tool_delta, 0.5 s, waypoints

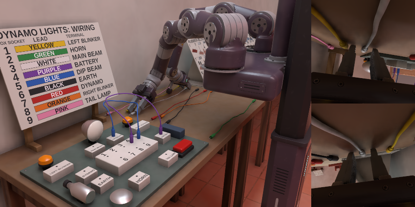R 177 449 1536, 47 58 67, -82 -1 58, 32. L -94 448 1154, -47 57 -67, 82 0 -58, 32. Base. Camera 468, 0 34 94, 100 0 0

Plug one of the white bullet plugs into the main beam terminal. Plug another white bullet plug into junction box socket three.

R500499500500500500468 L500501501500500500468 B500500500
